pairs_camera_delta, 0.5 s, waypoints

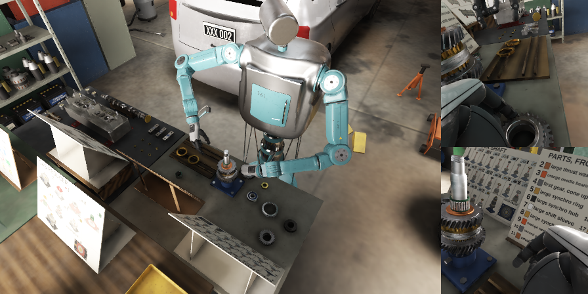R -76 3 1323, 50 70 51, -35 70 -63, 41, tips 15 8 124, 15 85 125, 7 44 74. L 143 129 1346, 7 26 96, 100 4 -8, 46, tips 15 -5 125, 17 -88 128, 6 -44 69. Base. Camera 1105, -4 -67 -74

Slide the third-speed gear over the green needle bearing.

R: position x=+0 y=+0 z=+0 thumb thumb_x=+0 thumb_y=+0 thumb_z=+0 index index_x=+0 index_y=+0 index_z=+0 middle middle_x=+0 middle_y=+0 middle_z=+0 | L: position x=+1 y=+1 z=+1 rotation rx=+0.0 ry=+0.4 rz=-0.2 grip=-17 thumb thumb_x=+3 thumb_y=-44 thumb_z=-9 index index_x=+1 index_y=+37 index_z=-4 middle middle_x=+1 middle_y=+0 middle_z=-5 | base forward=+0 left=+0 turn_left=+0.0
